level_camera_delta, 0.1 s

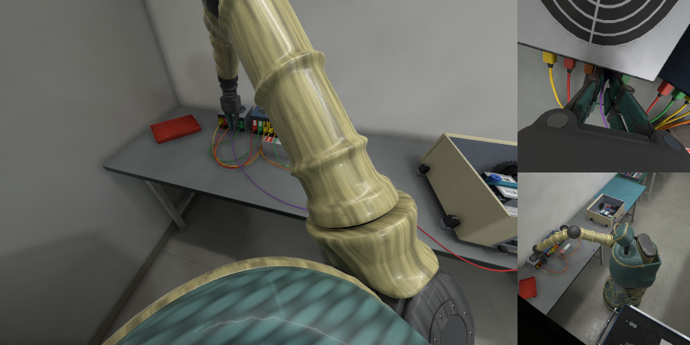R -129 470 777, 0 100 -1, 96 0 -29, 12. Base. Head -27 46. Camera 526, 0 72 69, 100 0 0

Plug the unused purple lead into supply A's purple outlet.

R500500499500500500510 B500500500 E501500
